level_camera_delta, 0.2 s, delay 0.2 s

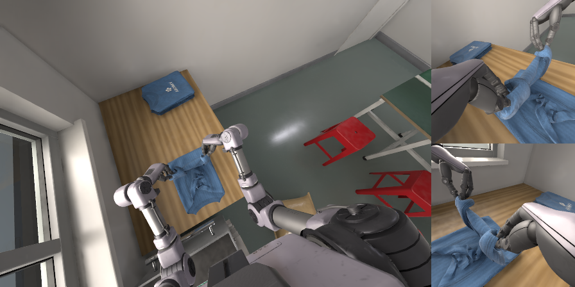R -47 727 225, -23 88 -42, -88 0 48, 0, tips 15 39 125, 21 54 126, 5 53 127, -11 47 121, -28 49 109. L -226 727 117, 36 93 -2, -3 -1 -100, 1, tips 14 -36 125, 21 -51 126, 5 -52 126, -11 -47 122, -28 -49 109. Base. Camera 936, 0 93 36, 100 0 0

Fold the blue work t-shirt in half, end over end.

R514527469498497502500t505541478i498479491m500484491r500500500l500500500 L512527474498500501499t505460479i498524488m500512494r500500500l500500500
